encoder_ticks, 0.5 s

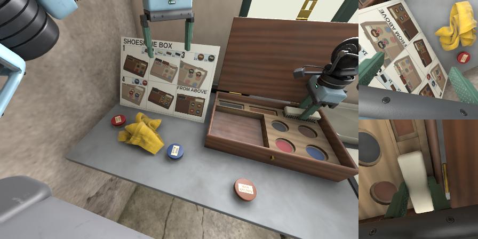R joints 133 28 -103 51 -81 86 -67, 695 -304 69, 6 -2 -100, 100 -2 6, 34. L joints 149 19 -94 55 108 -107 83, 621 172 260, -1 0 -100, -70 71 1, 110. Torso joints 299. Base. Head 17 46. Camera 224 23 400, 66 20 -72, 29 -96 0
3564,2371,882,2623,1130,3028,1281,34,3745,2260,978,2674,3277,828,2993,110,299,0,0,2048,2239,2573

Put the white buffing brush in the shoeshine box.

3558,2369,881,2620,1130,3028,1279,44,3745,2260,978,2674,3277,828,2993,110,299,0,0,2048,2239,2573
